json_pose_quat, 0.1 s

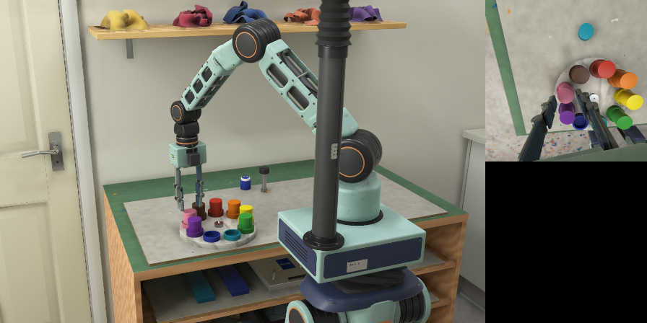R 472 288 967, 0 -1 -100, 17 -99 0, 47. Base. Camera -1021 667 1607, 89 -33 -32, -35 -94 0
{"arm": {"position": [0.472, 0.288, 0.967], "rotation": [0.003, 0.996, 0.084, -0.002], "gripper": 0.047}, "base": [0.000, 0.000, 0.000]}

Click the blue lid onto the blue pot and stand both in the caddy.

{"arm": {"position": [0.474, 0.270, 1.005], "rotation": [0.003, 0.997, 0.076, -0.002], "gripper": 0.054}}
